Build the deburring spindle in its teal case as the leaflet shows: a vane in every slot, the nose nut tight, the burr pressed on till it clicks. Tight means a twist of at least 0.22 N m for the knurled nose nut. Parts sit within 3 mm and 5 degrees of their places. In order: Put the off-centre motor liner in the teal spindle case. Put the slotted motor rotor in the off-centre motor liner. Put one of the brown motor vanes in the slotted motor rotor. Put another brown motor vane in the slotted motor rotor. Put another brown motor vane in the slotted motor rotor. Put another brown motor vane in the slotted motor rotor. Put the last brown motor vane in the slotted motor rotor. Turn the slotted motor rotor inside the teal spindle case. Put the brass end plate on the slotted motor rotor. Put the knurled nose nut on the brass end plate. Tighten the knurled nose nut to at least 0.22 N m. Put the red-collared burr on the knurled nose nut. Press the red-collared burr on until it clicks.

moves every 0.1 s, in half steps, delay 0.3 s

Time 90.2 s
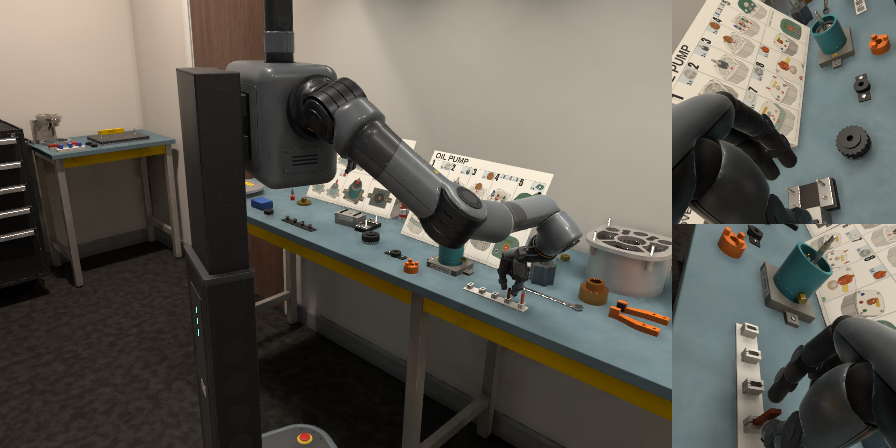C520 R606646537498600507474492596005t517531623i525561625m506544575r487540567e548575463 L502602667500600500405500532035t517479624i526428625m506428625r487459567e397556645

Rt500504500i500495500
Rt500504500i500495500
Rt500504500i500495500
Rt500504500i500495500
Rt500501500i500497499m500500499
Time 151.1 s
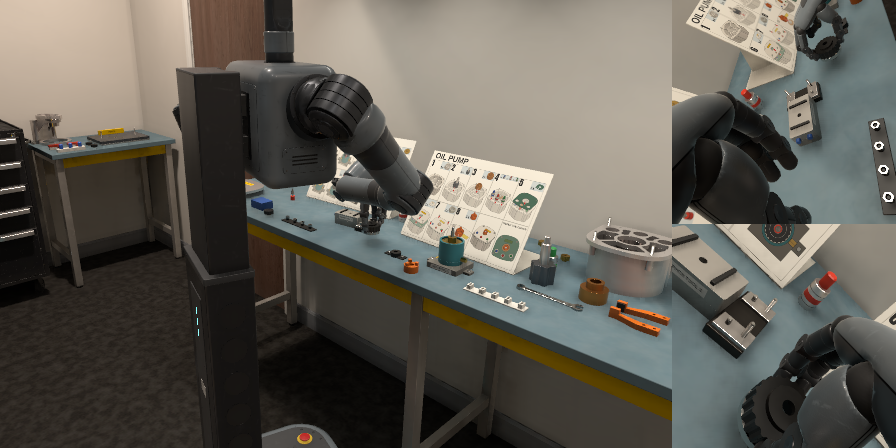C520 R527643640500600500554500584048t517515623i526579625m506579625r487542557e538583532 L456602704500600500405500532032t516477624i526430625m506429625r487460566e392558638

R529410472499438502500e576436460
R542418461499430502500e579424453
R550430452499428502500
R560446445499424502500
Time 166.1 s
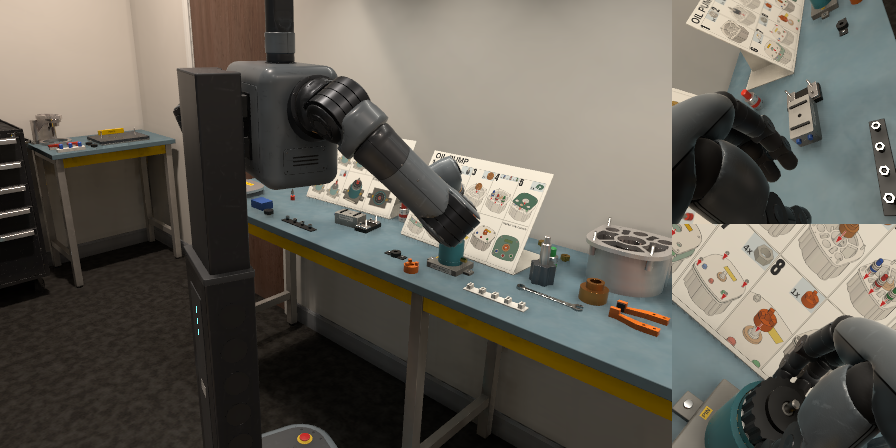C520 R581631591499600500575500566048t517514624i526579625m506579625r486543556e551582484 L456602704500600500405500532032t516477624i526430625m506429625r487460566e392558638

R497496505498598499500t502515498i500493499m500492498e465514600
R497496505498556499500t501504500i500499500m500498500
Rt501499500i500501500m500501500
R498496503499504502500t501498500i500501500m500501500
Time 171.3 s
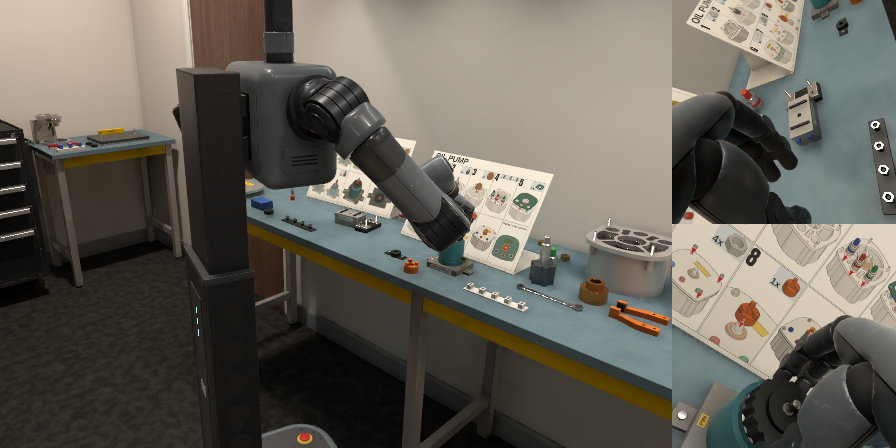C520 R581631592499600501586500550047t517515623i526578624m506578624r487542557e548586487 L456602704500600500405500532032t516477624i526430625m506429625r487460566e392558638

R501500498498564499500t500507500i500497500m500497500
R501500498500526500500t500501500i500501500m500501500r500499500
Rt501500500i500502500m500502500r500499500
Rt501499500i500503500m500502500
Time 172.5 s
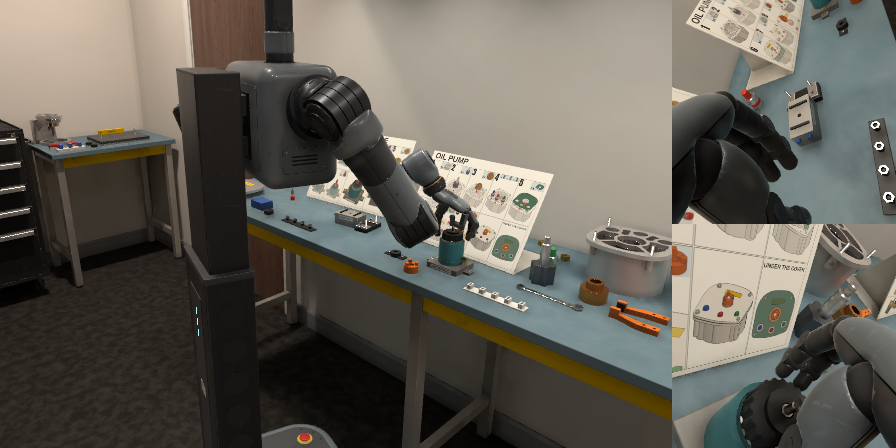C520 R581631591500600500597500475068t517504624i527588625m506588625r487541562e538594509 L456602704500600500405500532032t516477624i526430625m506429625r487460566e392558638

R500498497500390500500e543472396
R498498496501384498500
R498498496503384500500e549442412
R498500499502386501500
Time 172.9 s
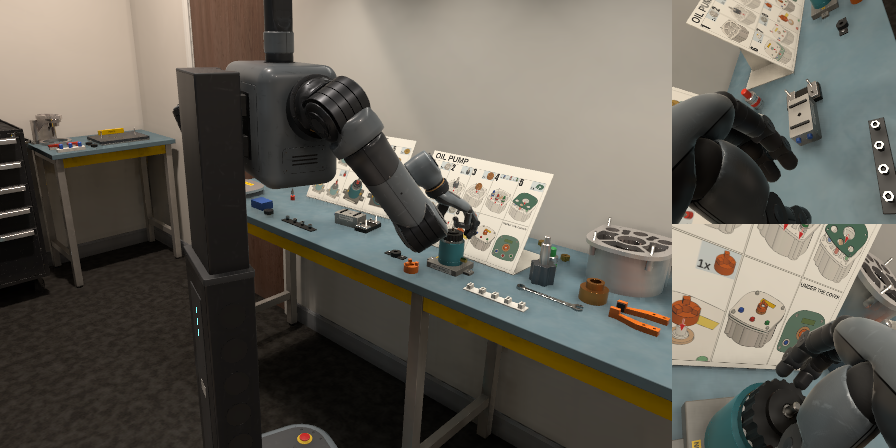C520 R581631592500600500599500517068t517504624i527589625m506589624r487541566e541593501 L456602705500600500405500532032t516477624i526430625m506429625r487460566e392558638

R500498500502390501500
R500498500502396501500
R501496498502402501500
R504496498502408501500
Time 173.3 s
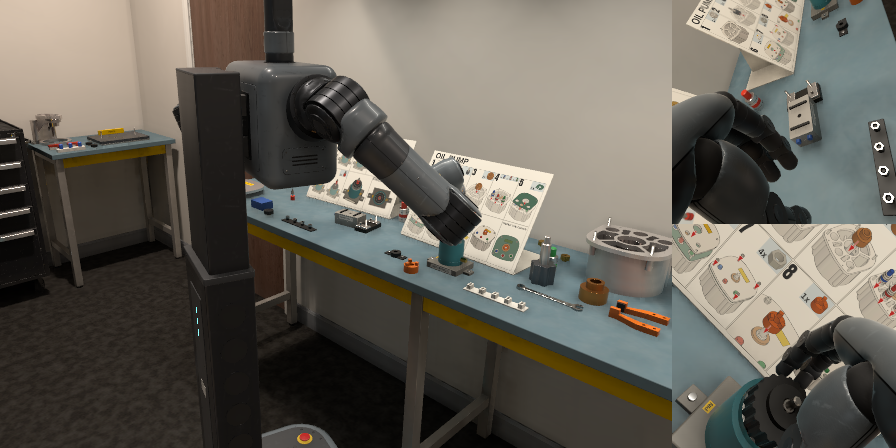C520 R581631591501600499552500585068t517504624i527589625m506589624r487541566e551581483 L456602704500600500405500532032t516477624i526430625m506429625r487460566e392558638

R504498498502410501500
R502498501500406503500
R499494504500402503500t500501500i500499500m500499500
R499494504502396501500
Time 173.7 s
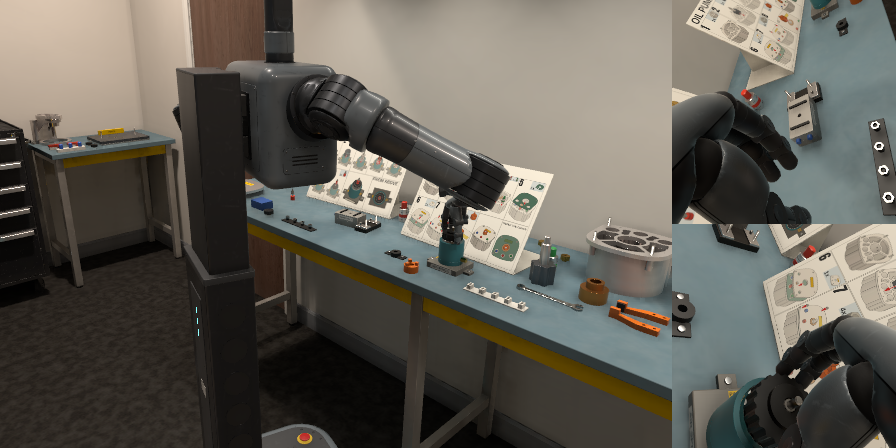C520 R581631591501600500484500599068t517504624i527589625m506589624r487541566e563564483 L456602704500600500405500532032t516477624i526430625m506429625r487460566e392558638

R499498502500388500500t500507500i500496500m500497500r500500499
R499498502499384502500t500503500m500497500r500500501
R499498502499386502500t500505500i500495500m500495500
R499498502499418502500t500504500i500495500m500495500
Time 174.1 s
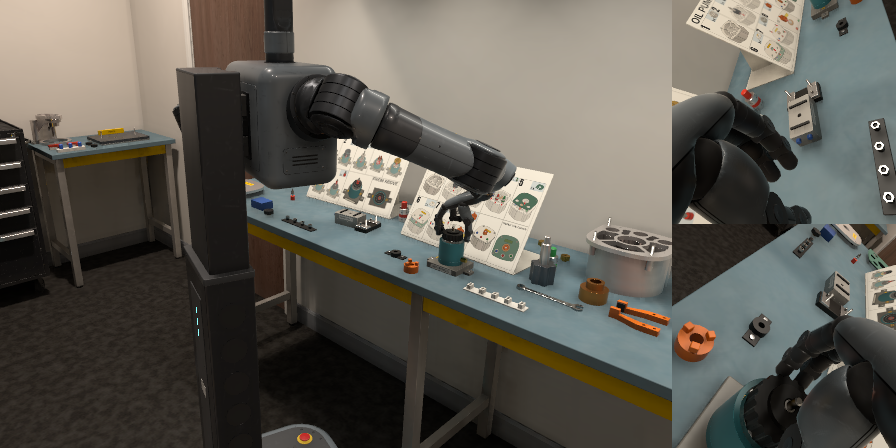C520 R581631591500600501422500562066t517505624i527588625m506588624r487541566e566561499 L456602704500600501405500532032t516477624i526430625m506429625r487460566e392558638

R499496502498464499500t500504500i500495500m500495500
R500498497t500504500i500495500m500495500
Rt500504500i500495500m500495500
Rt501500500i500499500m500499500
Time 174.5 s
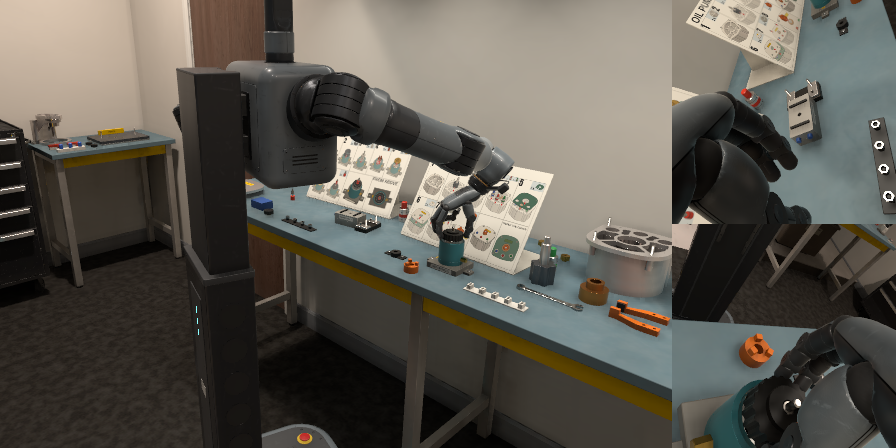C520 R581631592499600500400499499055t517511624i527582625m506582625r487541567e562559523 L456602705500600500405500532032t516477624i526430625m506429625r487460566e392558638

Rt501508499i500497499m500496499r500500498
R501500498500512500500t502517498i499493499m500493498r500500497
R501500498500550500500t502522497i499490499m500490498e517506444
R500500497500584500500r500500497
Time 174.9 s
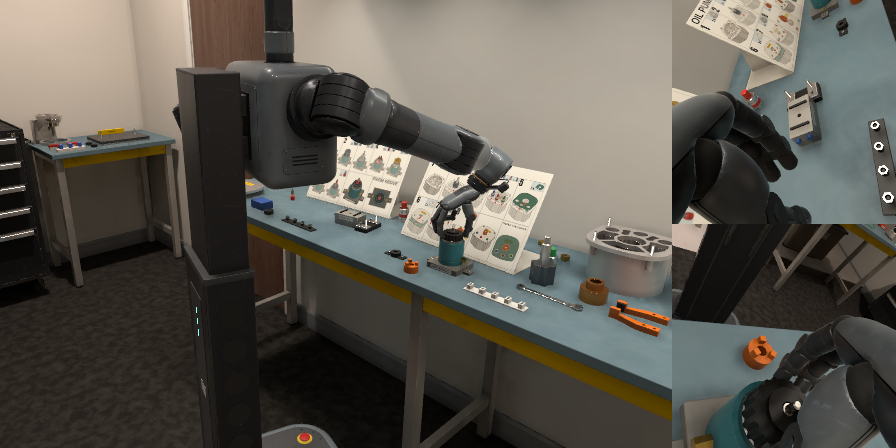C520 R581631591500600500400500498052t517511624i527580625m506580625r487541567e562558524 L456602704500600500405500532032t516477624i526430625m506429625r487460566e392558638

R500502497500600500500t502522497i499488499m500488498r500500497
R500502497502602501500r500500497
R498502499502602501500r500500497e501506391
R500502497500602500500
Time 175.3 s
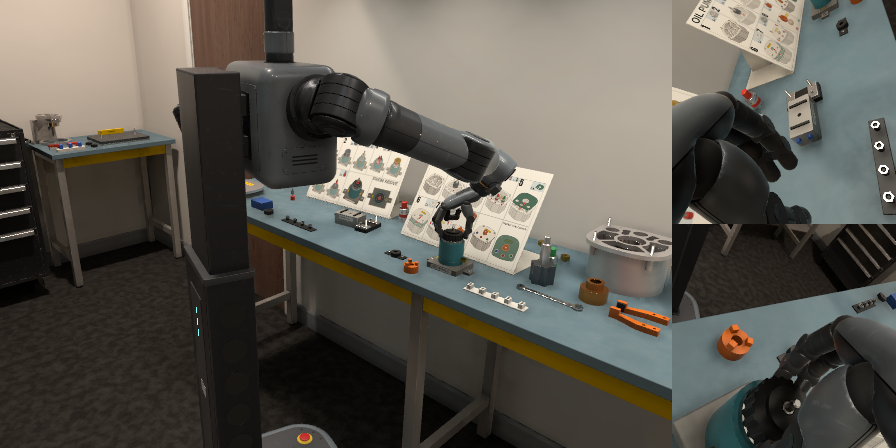C520 R581631591500600500408500539049t516514624i526579625m506580624r487541563e565560513 L456602704500600500405500532032t516477624i526430625m506429625r487460566e392558638

R500504497502596501500r500501497
R500504497502592501500e475532434
R498502499502588501500
R500502500502588501500r500501498e457562467
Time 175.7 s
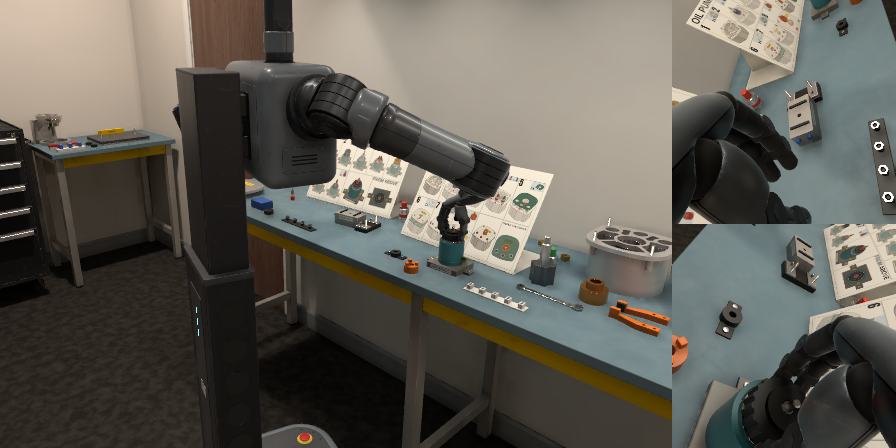C520 R581631591500600499460501591048t516514624i526579625m506579625r487541560e565561491 L456602704500600500405500532032t516477624i526430625m506429625r487460566e392558638

R499502502501592498500
R500502500500598497500
R502502501500602500500
R502502501500604500500
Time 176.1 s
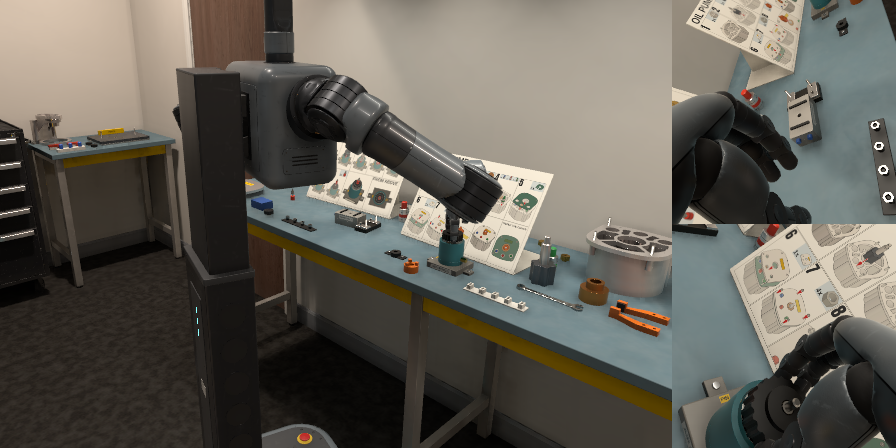C520 R581631591499600500524500597048t516514624i526579625m506579625r487542557e559570481 L456602704500600500405500532032t516477624i526430625m506429625r487460566e392558638

R503502500498604499500e456558567
R503502500498604499500
R503502500498604499500
R504502501498602499500t502521496i499489498m500490497e462522600
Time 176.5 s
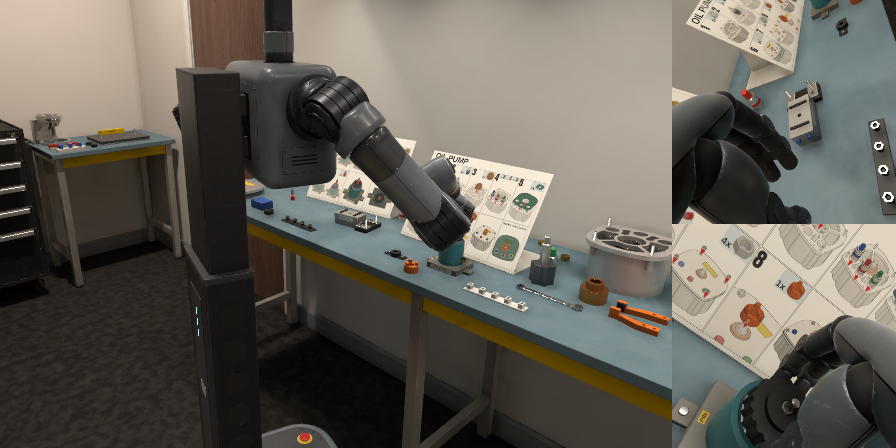C520 R581631591499600501583500555048t517514624i526579625m506579625r486542556e548586486 L456602704500600500405500532032t516477624i526430625m506429625r487460566e392558638

R503502500498578499500t501510499i500495499m500495499
R503502500498538499500t500501500i500501500m500501500
Rt501500500i500502500m500502500
Rt501500500i500503500m500502500
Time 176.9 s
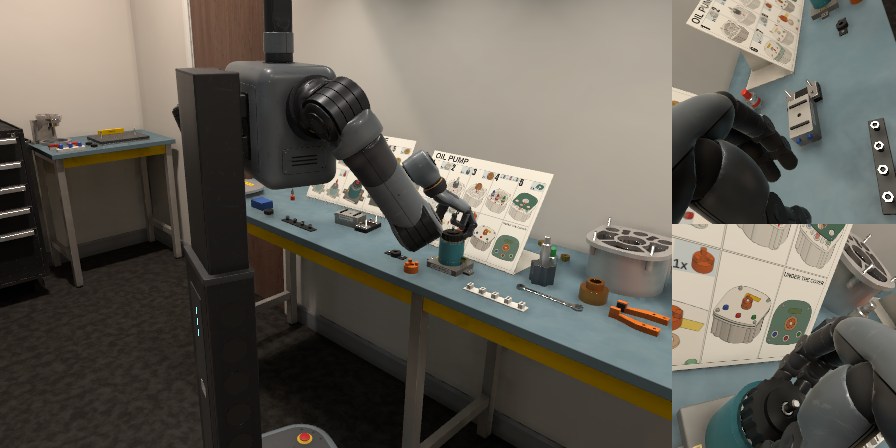C520 R581631591500600501599500485048t516513624i526578625m506578624r486542556e539594504 L456602704500600500405500532032t516477624i526430625m506429625r487460566e392558638

Rt501499500i500503500m500503500
Rt500498500i500504500m500504500
Rt500493500i501508500m500509500r500499504
R500500500t501493500r500499505
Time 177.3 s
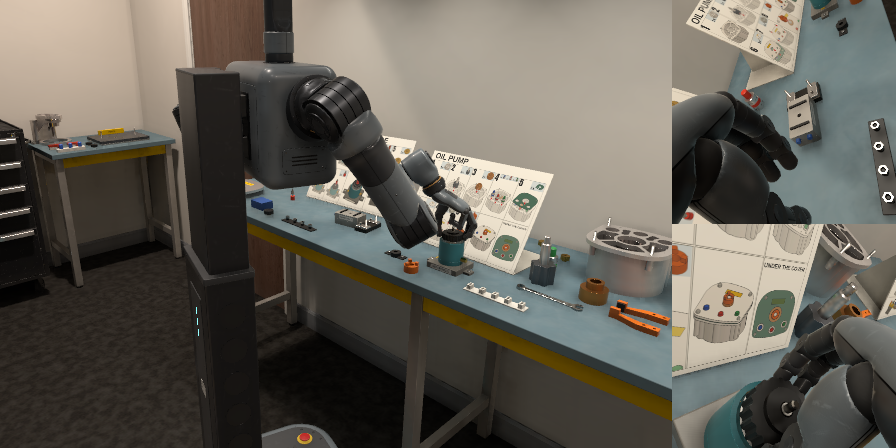C520 R581631591500600500597500476053t517510624i527580625m506580625r486542556e537594509 L456602704500600500405500532032t516477624i526430625m506429625r487460566e392558638

Rt500496500r500500506
Rr500499506
R500500500500470500500t500501500
R500500500500426500500r500499503e531488424
